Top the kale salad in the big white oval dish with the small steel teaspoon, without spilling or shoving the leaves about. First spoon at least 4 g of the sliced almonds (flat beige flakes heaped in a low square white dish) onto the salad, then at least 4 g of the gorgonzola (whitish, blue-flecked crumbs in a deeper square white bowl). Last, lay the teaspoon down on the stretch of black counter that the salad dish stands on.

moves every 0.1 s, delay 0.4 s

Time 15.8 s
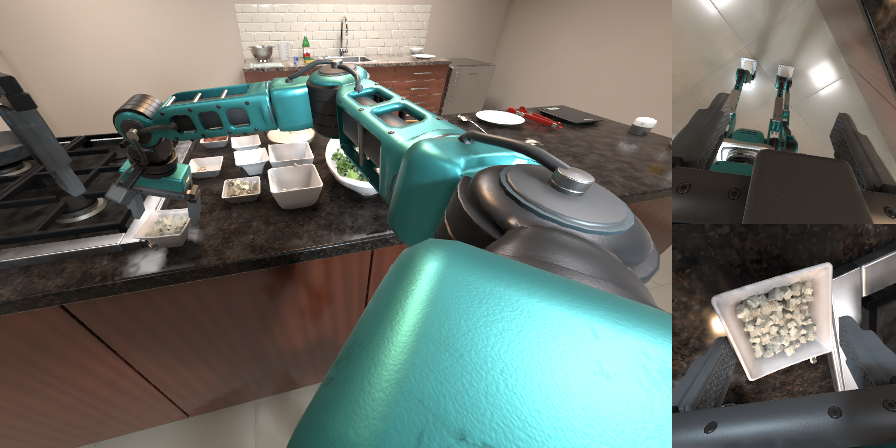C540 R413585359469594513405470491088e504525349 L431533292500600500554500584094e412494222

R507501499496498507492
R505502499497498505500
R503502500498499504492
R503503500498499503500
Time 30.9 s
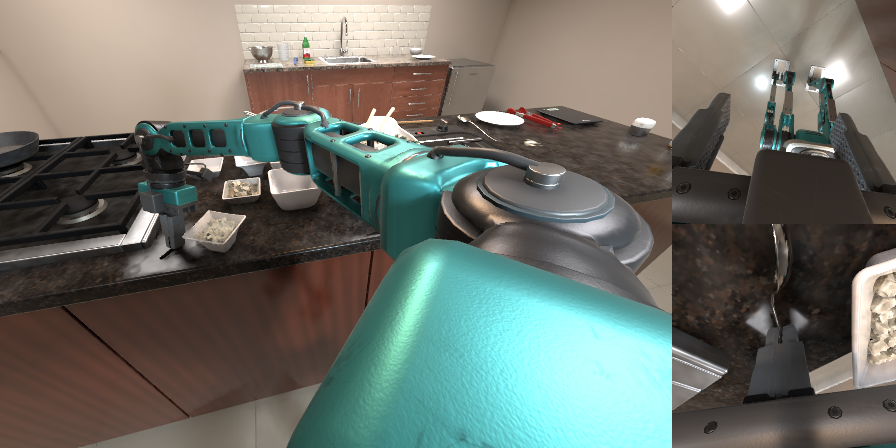C540 R414598352489595471594500465002e489537343 L405531236500600500554500584094e398498166

R496500501503500510500
R497500501501500507515
R499500500500500504500
R500500500
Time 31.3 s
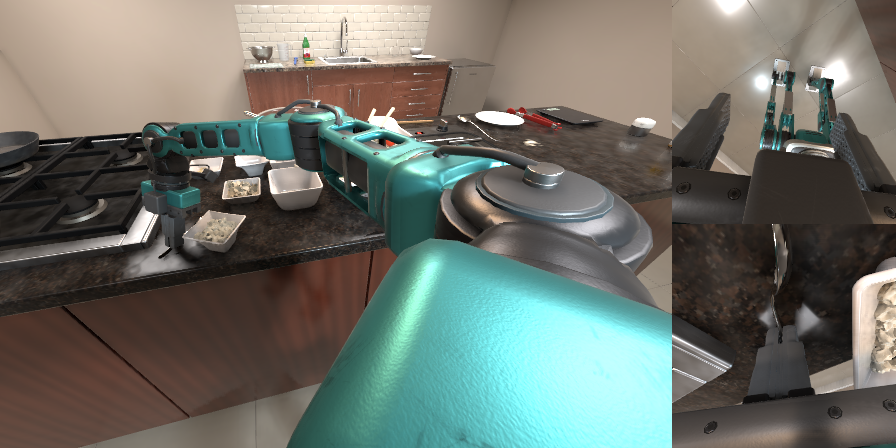C540 R413598353476594477593515466002e498538347 L405531236500600500554500584094e398498166

hold
hold
hold
hold
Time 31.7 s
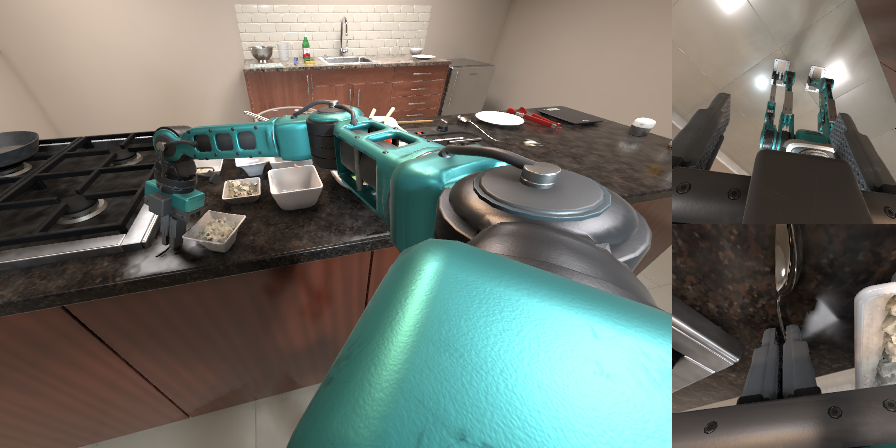C540 R412598353467592479591524466016e501538348 L405531236500600500554500584094e398498166

hold
R502490502503500498500
R504478505507501496500
R504467507512502494500
R505465507517502492523
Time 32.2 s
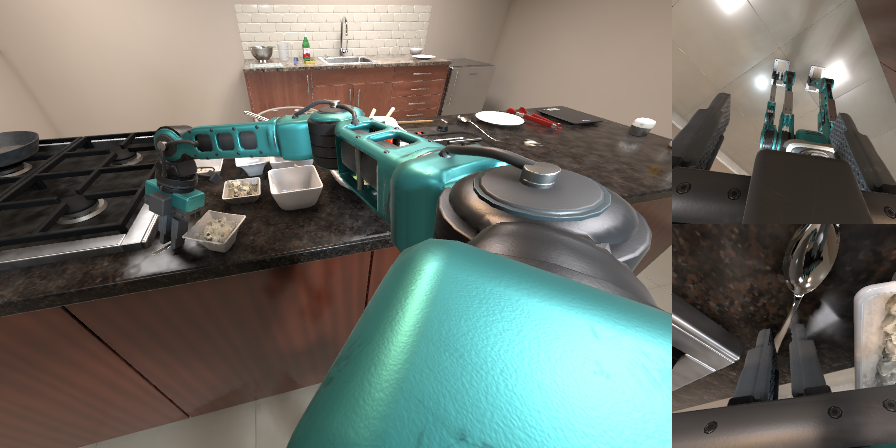C540 R412598353467592479591524466016e501538348 L405531236500600500554500584094e398498166

R503475505522503488500
R502486503526504486500e475474488
R501494500528504485500e471478484
R501497499529504485500e468488481
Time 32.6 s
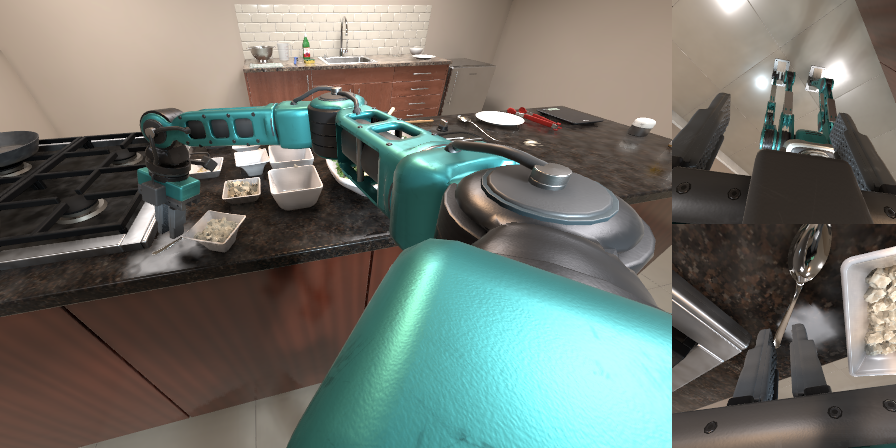C540 R414587356474596492592522468017e500530348 L405531236500600500554500584094e398497166

R501498498529504486500
R501498497528504485500
R500497497528504485500
R500496497528504485500
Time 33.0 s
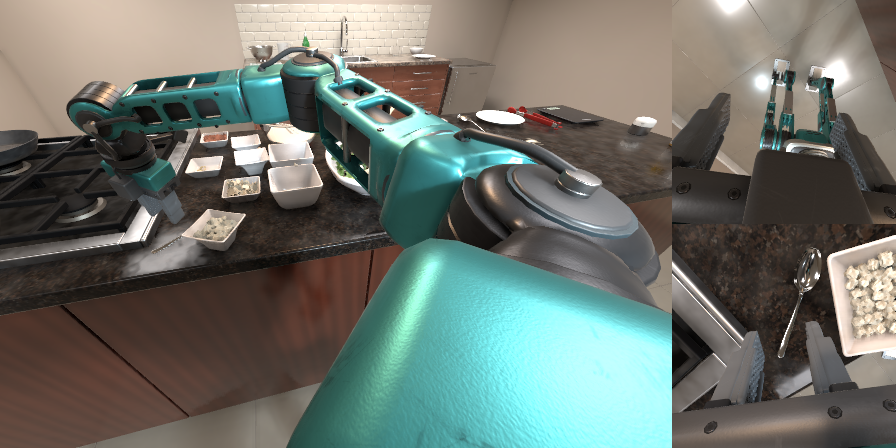C540 R415581356496595531594514469040e488521342 L405530236500600500554500584094e398497166

R501496496526503486500
R500495495523503488500
R500497497514502493500
hold
